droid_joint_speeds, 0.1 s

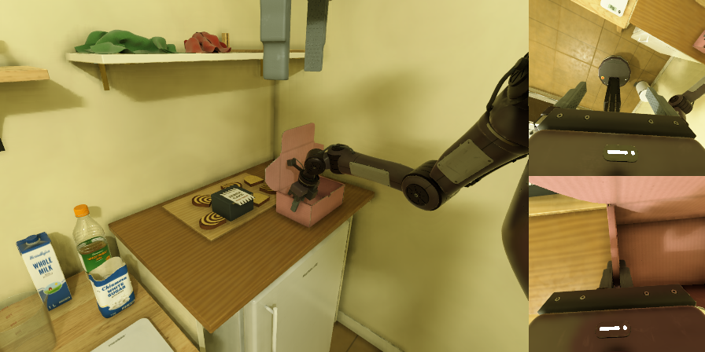R joints 18 29 26 57 -44 -60 29, 535 -563 949, 31 -11 -94, -32 -95 0, 9. L joints 169 6 -126 100 -47 73 -172, 376 -7 1460, 0 0 -100, 0 -100 0, 110. Torso joints 938. Base. Camera 283 287 1472, 37 -83 -41, -91 -41 0

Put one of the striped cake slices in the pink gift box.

[-0.14, -0.29, -0.18, 0.47, 0.10, -0.22, 0.24, 1.00, 0.00, 0.00, 0.00, 0.00, 0.00, 0.00, 0.00, 0.00, 0.000, 0.000, 0.000, 0.00]
